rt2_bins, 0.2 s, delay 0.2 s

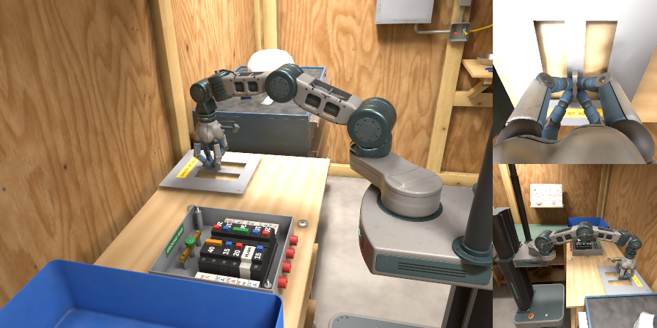R 686 -245 47, 0 -1 -100, 71 70 0, 12, tips 0 -15 156, 16 0 157, 0 16 156, -15 0 157. Base. Camera 202 931 704, 26 -84 -47, -96 -26 -6

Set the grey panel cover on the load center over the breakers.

0 126 133 152 128 128 128 255 128 130 126 124 128 125 128 124 125 131 128 124 128 128 128
